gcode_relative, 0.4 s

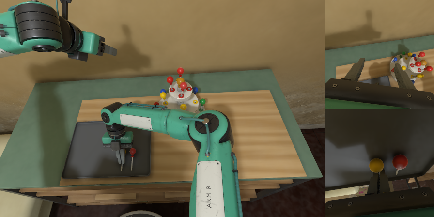R 406 128 29, -54 -17 -83, 31 -95 0, 2. L 617 189 406, 65 -1 -76, -2 -100 0, 70. Base. Camera 246 -153 763, 51 22 -83, 31 -95 -7

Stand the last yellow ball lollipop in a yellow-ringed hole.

T1 G91 G1 X7.4 Y-9.1 Z35.7 A0.7 B-2.1 C1.2 S0.0
